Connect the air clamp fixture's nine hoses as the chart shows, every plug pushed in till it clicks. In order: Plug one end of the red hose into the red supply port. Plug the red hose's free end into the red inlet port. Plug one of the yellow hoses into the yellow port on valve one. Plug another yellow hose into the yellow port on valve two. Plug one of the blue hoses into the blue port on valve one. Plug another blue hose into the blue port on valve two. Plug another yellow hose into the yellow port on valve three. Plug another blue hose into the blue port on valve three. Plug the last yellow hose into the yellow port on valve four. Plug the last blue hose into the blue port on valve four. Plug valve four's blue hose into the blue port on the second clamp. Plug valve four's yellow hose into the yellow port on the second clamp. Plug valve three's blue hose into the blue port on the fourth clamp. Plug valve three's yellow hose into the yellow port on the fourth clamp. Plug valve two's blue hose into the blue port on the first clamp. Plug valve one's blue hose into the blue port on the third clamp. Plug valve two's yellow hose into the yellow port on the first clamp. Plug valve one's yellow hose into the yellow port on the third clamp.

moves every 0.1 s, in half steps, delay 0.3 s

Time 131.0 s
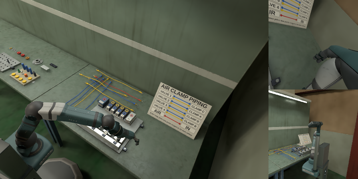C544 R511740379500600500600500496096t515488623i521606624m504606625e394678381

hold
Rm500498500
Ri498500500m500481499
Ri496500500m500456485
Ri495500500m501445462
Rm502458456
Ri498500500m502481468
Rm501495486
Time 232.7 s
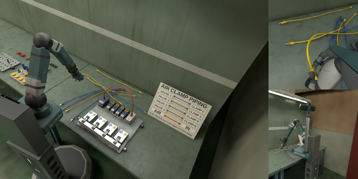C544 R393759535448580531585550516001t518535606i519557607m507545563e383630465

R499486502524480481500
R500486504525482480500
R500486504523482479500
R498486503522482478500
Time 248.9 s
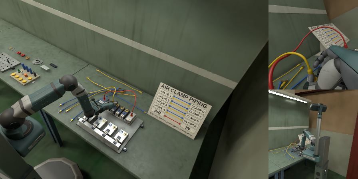C544 R480768485528539588595475480013t517527606i517567608m506543574e420672430

R487396499495498497500
R482396504493496496500
R478396506492496498500
R475398509490494497500
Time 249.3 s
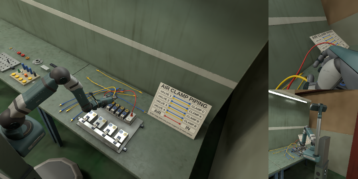C544 R478747482529539587595475479013t517527606i517567608m506543574e413653424

R469398510489492496500
R464400512487492495500
R451408514482488492500
R439420519478484490500t500498500i500502499
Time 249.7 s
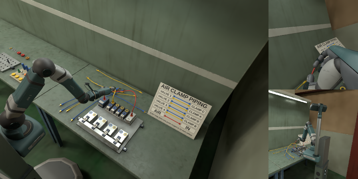C544 R474725483527544586595472484013t517527606i517567608m506543574e399635416

R431442521475482488500
R427462524474480485500i500501500
R425480524474478485500
R425492524476478486500
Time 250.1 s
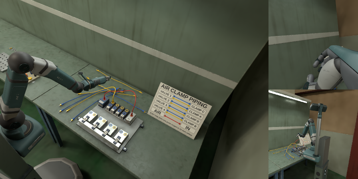C544 R463705486523553582594465496013t517527606i517567608m506543574e382623405

R426500525476478486500
R426504525476476486500
R427506524477476485500
R427506524479476484500
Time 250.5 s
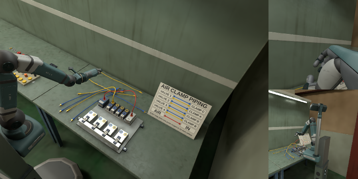C544 R449700489518565574589457515015t517526606i517569608m506543574e370618399

R427506524479476484500
R427506524479474484500
R428506522481474485500
R428506522481474485500
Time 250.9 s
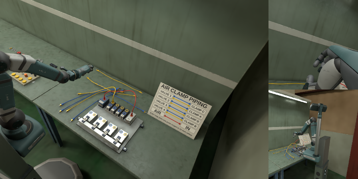C544 R432702494515576563577451541015t517526606i517568608m506543574e365617396

R430506523482474483500
R431504521482474483500
R431506521484474484500
R431506521485472482500
